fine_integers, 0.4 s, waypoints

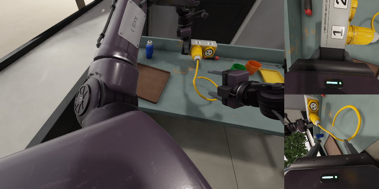R 465 263 168, 16 82 -56, -1 -56 -83, 80. L 576 560 133, 23 -20 -95, -59 -81 2, 60. Camera 87 74 504, 24 57 -78, 92 -40 0
46517,26261,16837,-21616,1071,-1721,8000,57594,56006,13300,28465,-9240,4343,5975

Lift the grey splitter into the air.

49590,30660,17744,-19502,1196,-2007,8000,59118,48867,14925,24240,-15048,4993,5021
